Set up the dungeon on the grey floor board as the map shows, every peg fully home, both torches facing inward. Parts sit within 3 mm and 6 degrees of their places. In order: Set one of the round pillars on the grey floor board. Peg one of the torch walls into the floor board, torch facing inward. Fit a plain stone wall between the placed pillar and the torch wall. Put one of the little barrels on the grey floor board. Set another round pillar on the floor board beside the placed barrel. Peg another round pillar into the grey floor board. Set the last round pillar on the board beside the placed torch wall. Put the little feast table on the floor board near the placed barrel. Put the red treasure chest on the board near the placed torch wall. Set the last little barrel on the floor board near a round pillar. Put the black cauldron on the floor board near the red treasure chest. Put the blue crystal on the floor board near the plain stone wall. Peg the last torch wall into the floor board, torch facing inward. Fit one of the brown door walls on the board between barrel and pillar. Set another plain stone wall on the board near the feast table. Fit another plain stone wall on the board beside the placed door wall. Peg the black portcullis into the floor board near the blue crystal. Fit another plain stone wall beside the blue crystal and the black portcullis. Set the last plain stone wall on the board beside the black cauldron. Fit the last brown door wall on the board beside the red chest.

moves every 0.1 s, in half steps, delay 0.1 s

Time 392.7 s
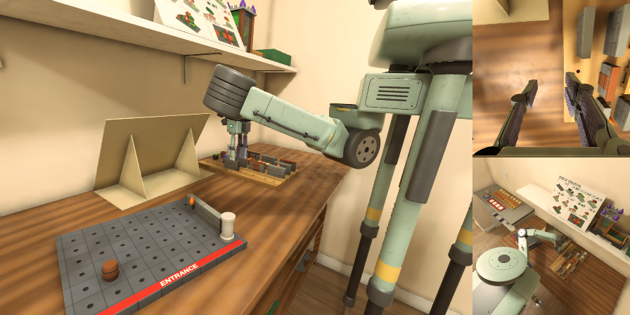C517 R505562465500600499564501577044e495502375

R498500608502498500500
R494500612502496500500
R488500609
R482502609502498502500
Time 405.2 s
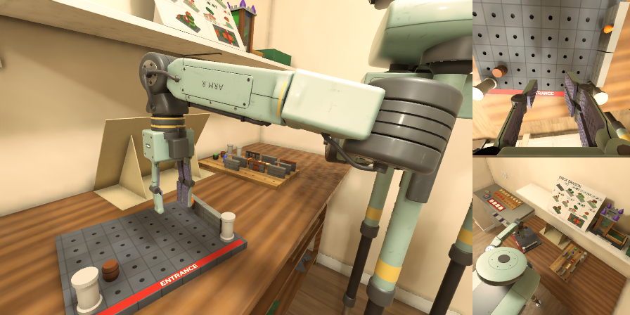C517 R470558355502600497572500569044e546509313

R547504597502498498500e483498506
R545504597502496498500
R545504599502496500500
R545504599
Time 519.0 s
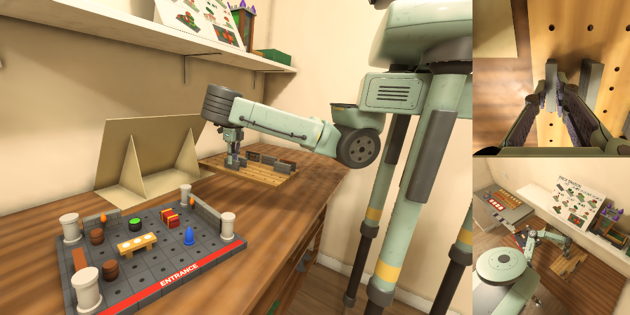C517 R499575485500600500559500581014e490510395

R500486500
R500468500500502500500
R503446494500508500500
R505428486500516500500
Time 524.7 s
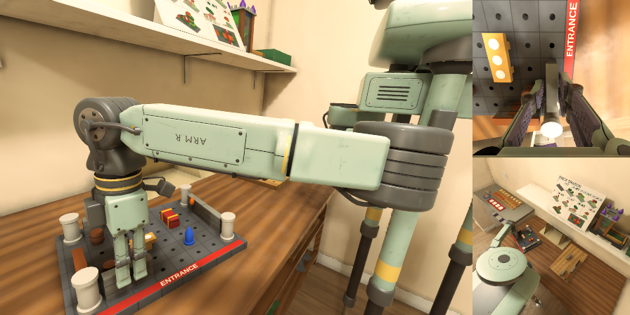C517 R457575326500600500566500425023e546519311

R503438506500496500500
R513438529500488500500
R528456567500478500500
R538478592500472500503
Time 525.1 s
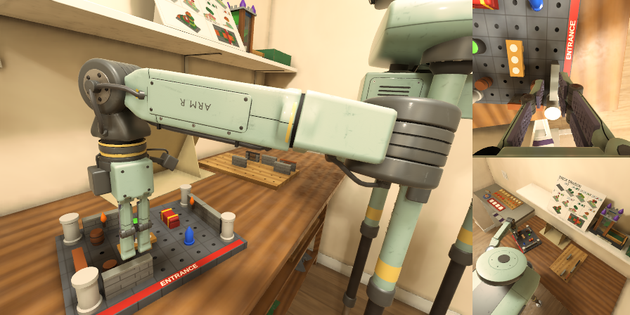C517 R459563331500600500571500429024e546513312

R541492602500468500500
R541498602502468498500
R539500602502468498500
R539502602502468500500
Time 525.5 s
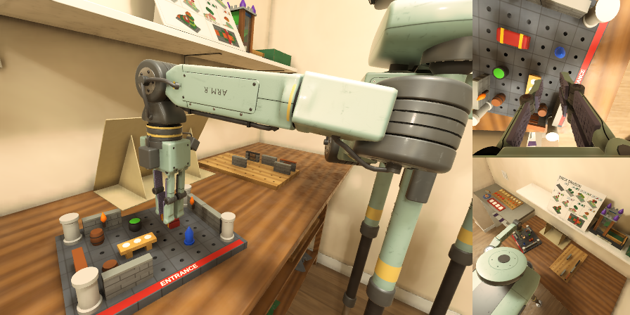C517 R468561352500600500585500448027e549509312

R539502604502470500500
R537502604502470498500
R537502604502468498500
R537500602502470500500
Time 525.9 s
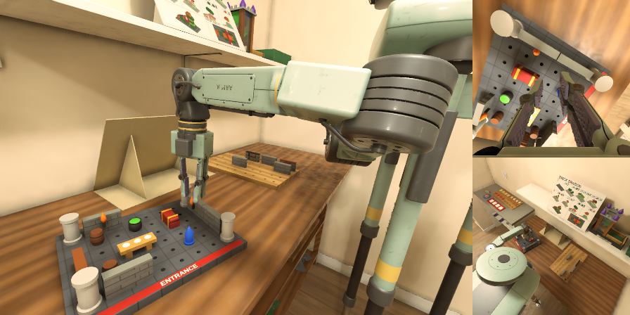C517 R477561375500600500595500470027e545504315

R537500604502470500500e451496526
R533502603502468498500e441502531
R532502605502468498500e434506536
R532500605500470500500e430508542
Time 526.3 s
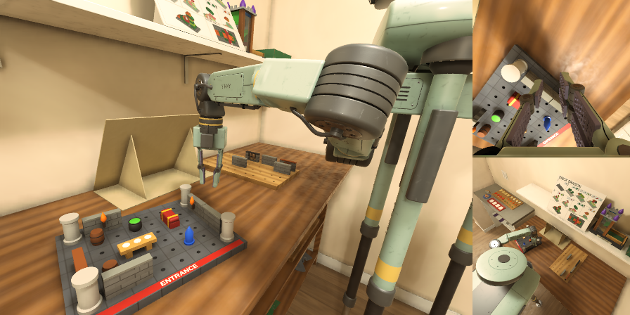C517 R484562398500600500600500493027e535501321

R530500605502468500500e429500554
R528502605502468500500e426506559
R526502605502468500500e427500568
R526502607502468500500e427504578
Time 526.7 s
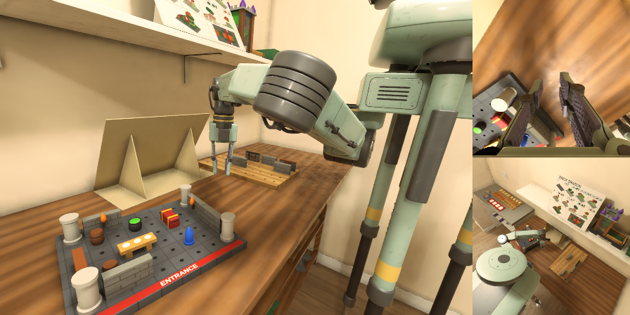C517 R492562421500600500599500516027e520501332

R526500607502468500500e430506584
R524502607502468498500e439498591
R524500607502468498500e443502597
R522500605500470500500e447512600
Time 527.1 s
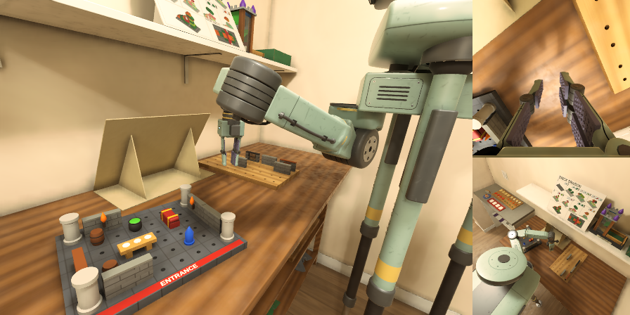C517 R497562444500600500592500540027e505501352

R520500606500470500500e456504604
R520502606502468500500e472486604
R520500608502468502500e474500606
R520500606502470502500e476520608
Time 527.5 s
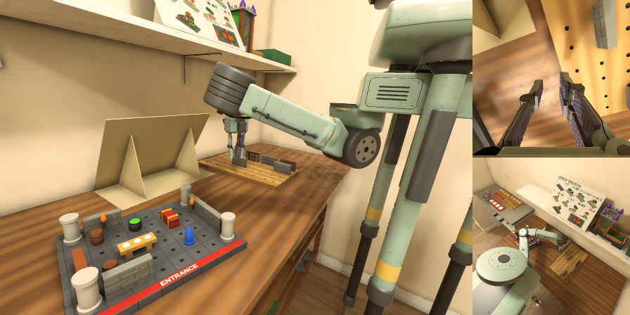C517 R502562468500600499580500560027e496501375

R518504606502470500500e486514605
R515506596502472500500
R513506580502476500500
R511510559502482500500
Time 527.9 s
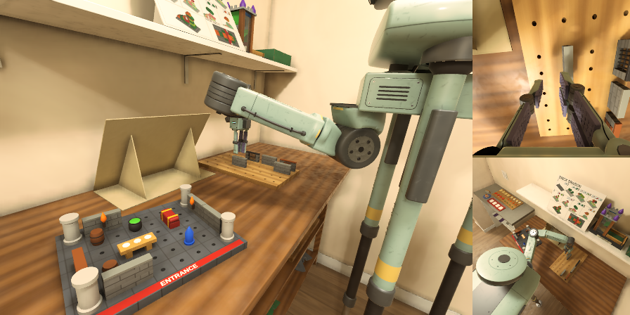C517 R507563490500600499565500576027e493503399

R505512537502490500500
R502510518502494500500
R499504508
hold
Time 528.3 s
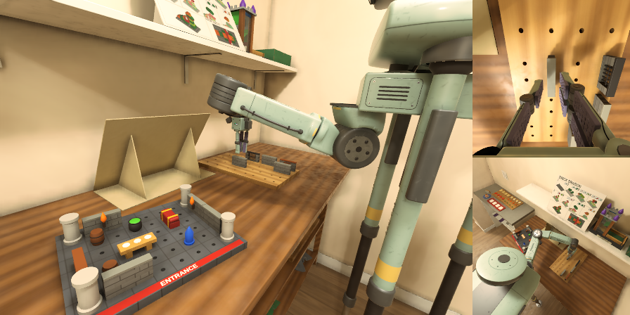C517 R508565498500600500559500581027e494504408

hold
R500500498
R500508498
R500520500
R500530500
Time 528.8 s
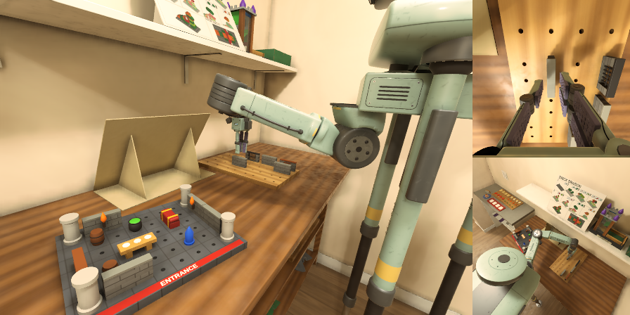C517 R508566498500600500559500581027e493504408

R500538500
R500532500
R500522500
R500512500
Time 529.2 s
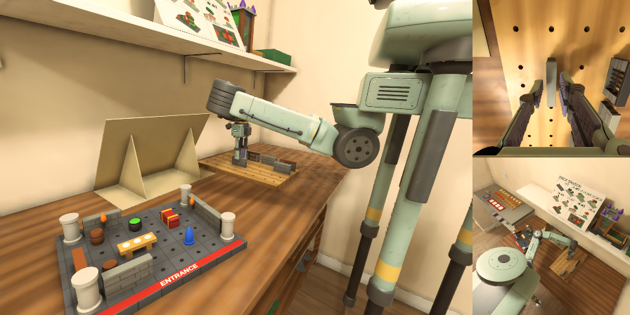C517 R508573498500600500559500581027e492507408

hold
hold
R500498500500500500474
hold
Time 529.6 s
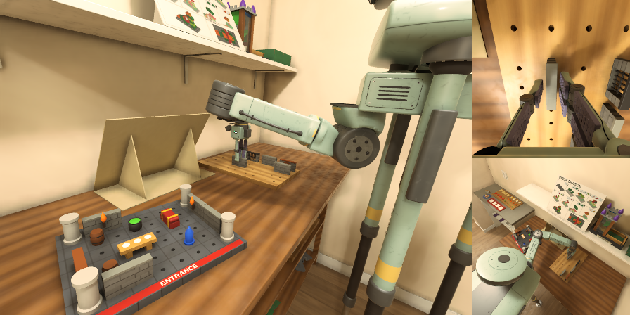C517 R508574498500600500559500581026e492508408

R500500500
hold
hold
hold
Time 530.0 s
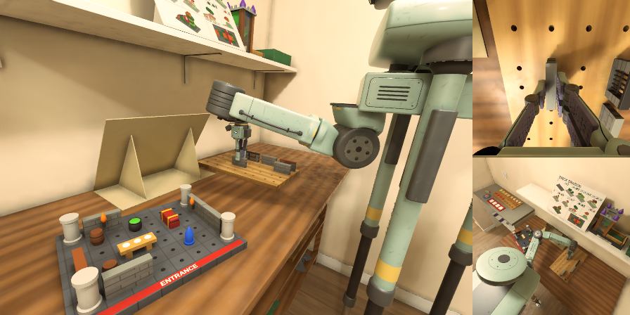C517 R508574498500600500559500581015e492508408

hold
hold
hold
hold
R500486500
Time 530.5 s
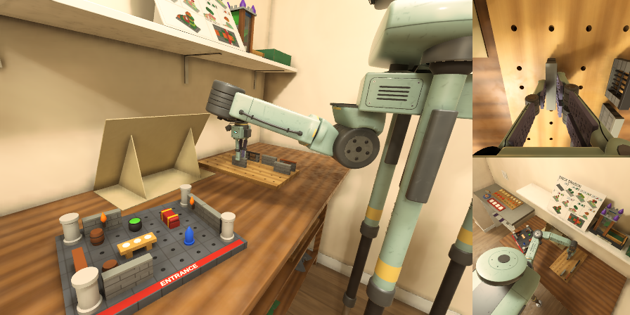C517 R508574498500600500559500581015e492508408

R500470498
R505448494500502500500
R507432485
R505426462498502500500
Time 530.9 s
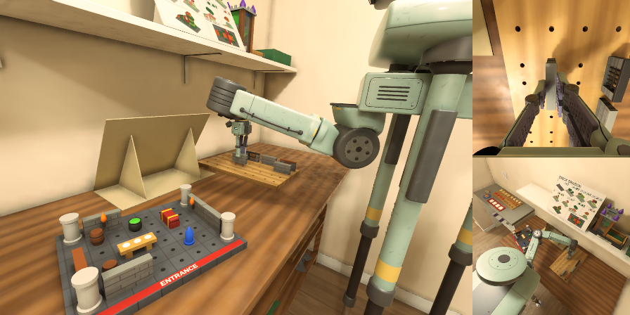C517 R508568497500600500559500580015e493505408

R504430438498504500500
R493450419500504500500
R483472404
R475488397498502500500e503508398
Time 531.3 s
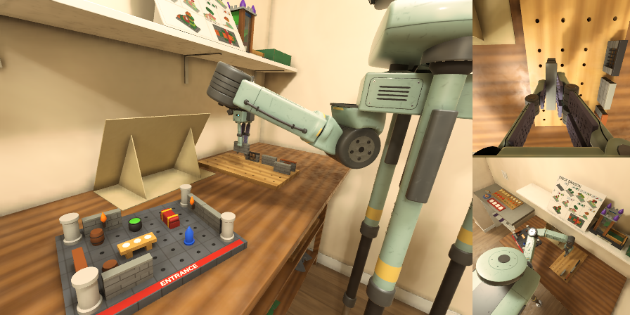C517 R508554485499600501561500579015e495497395

R469498399498504500500
R463502402498504498500
R459502404498504498500
R457500402498504500500
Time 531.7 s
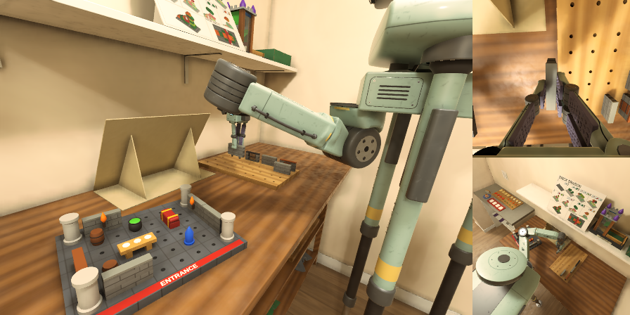C517 R502552463500600501563500578015e496500373

R455500403
R452502407500502500500
R450500409500504500500
R448500409498504500500
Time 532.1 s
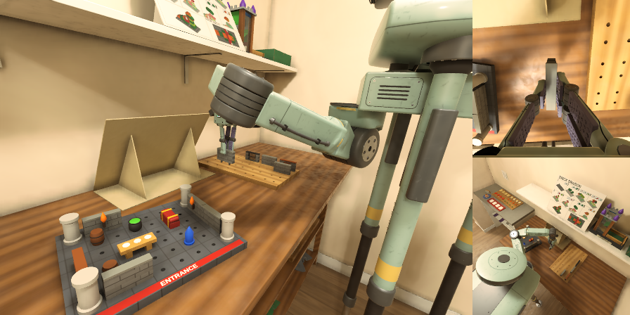C517 R492552442500600501565499576015e503504353

R446500411498504500500
R444500410e541506446
R446500413498504502500e544488454
R444500412498504502500e540494459
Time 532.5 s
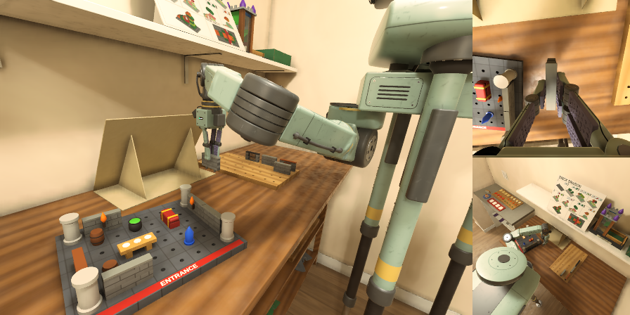C517 R480552422501600501567499574015e511508339

R442500414
R440500412500502500500
R442500414500504500500
R442500414498504502500e524490482
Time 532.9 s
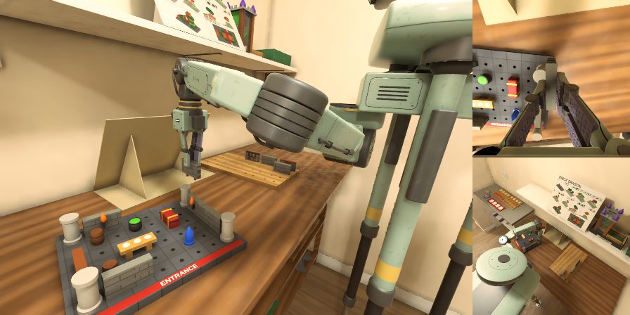C517 R467552403501600501569499572015e518509331

R441500416498504502500e521478490
R439498418e513490493
R439498416500504502500
R438500414
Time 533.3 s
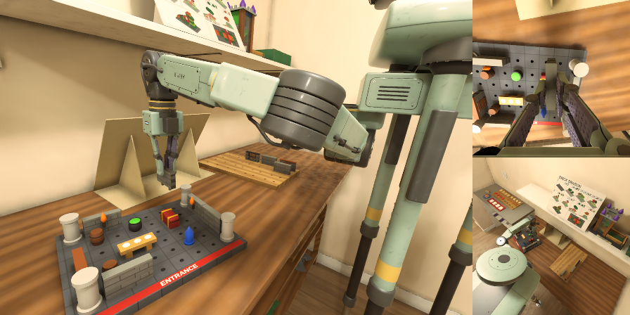C517 R453552384500600500571499571015e522507328

R437500416500504500500
R437500416498504500500
R439502418498504502500
R437502416
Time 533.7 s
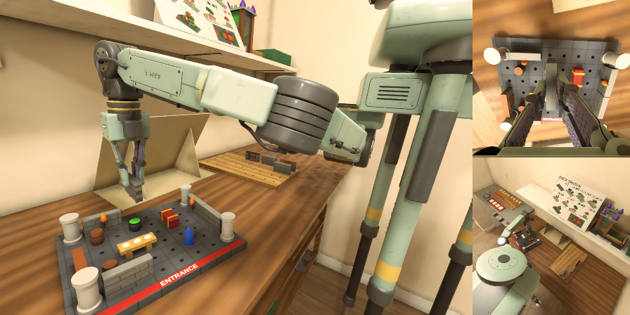C517 R440552365501600501573499568015e520509329

R437504418498502502500
R446506433498504502500
R457508446
R469510463
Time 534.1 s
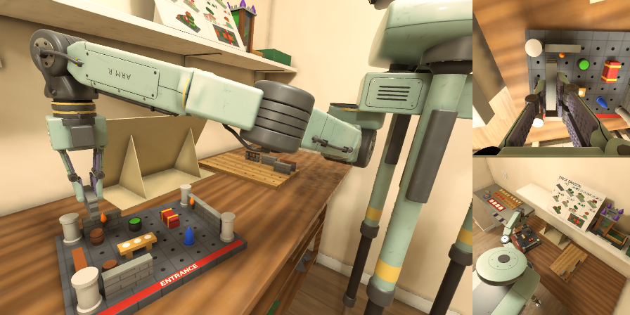C517 R427553348501600501575499567015e514511334

R482510480
R493508493
hold
hold
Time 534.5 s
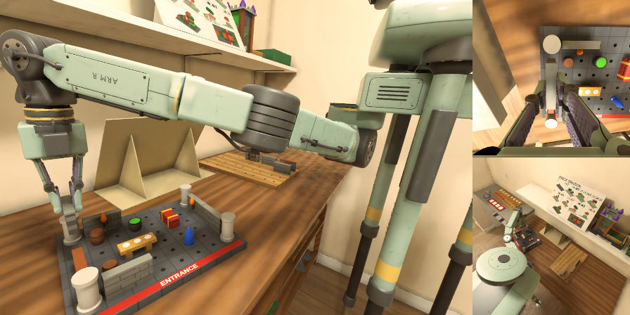C517 R423555342500600500575500566015e511512337

hold
hold
R500514502
R500532502500502500500
R500550502
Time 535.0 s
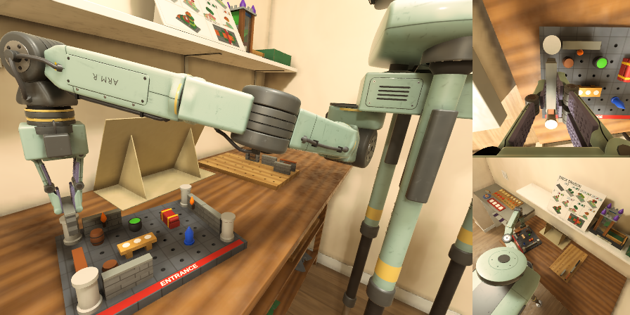C517 R423556342500600500575500566015e511512337

R500558502
R500556500
R500542498
R500532500
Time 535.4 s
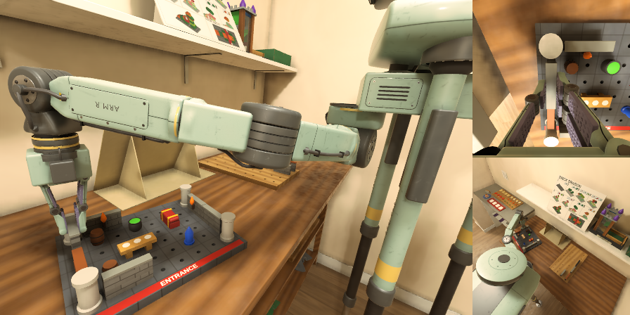C517 R422568342500600500576500566015e512518335

R500522500
R500518500
R500514500
hold
